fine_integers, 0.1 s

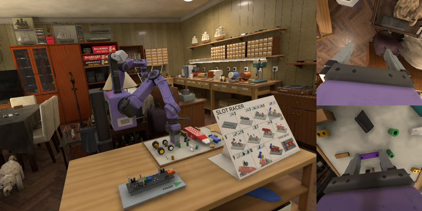R 264 -490 21, 1 0 -100, -4 -100 0, 54. L 417 404 288, 0 0 -100, 0 100 0, 94. Base. Camera -164 -1340 492, 36 90 -24, 91 -39 -9
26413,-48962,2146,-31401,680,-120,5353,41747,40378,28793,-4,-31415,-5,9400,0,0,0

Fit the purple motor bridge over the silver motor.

26424,-48964,2735,-31401,682,-119,4749,41749,40362,28798,-3,-31416,-4,9400,-22,0,3
